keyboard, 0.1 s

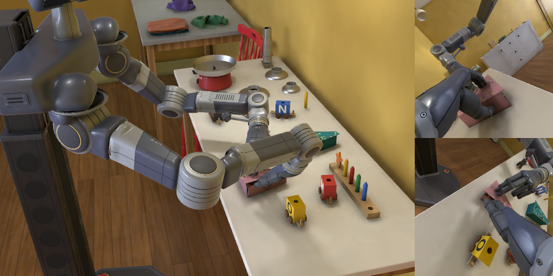R 151 833 1059, 8 98 -19, -39 20 90, 29, tips 56 104 75, 27 145 94, 5 149 107, -17 145 97, -40 123 85. L 86 826 1209, -5 84 -55, 8 55 83, 55, tips 15 -12 125, 24 -82 125, 7 -81 125, -10 -40 66, -21 -39 59. Base. Camera 876, -3 50 86, 100 6 0

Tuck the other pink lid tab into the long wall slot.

R> a1 w1 x1 middle 0 1 -1 L> middle -1 -1 0
